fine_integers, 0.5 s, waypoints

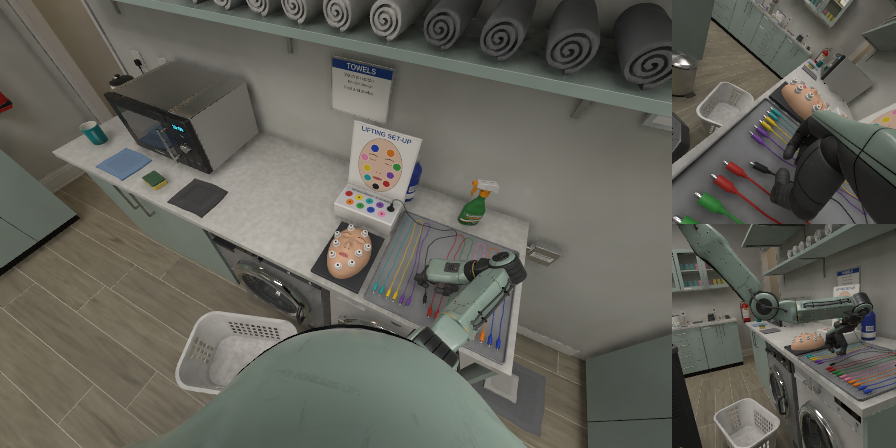R 521 -262 55, 4 3 -100, 34 94 4, 7, tips 22 38 129, 24 75 130, 8 52 90, -13 48 79. Base. Camera 104 8 911, 60 7 -80, 11 -99 0
52057,-26206,5480,5322,30582,537,686,2237,3786,12880,2359,7522,13042,817,5241,8998,-1318,4821,7942,0,0,0

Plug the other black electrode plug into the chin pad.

50730,-25359,913,2843,30930,614,702,2167,3763,12884,2334,7537,13046,737,5246,8926,-1321,4863,7955,1,0,-1
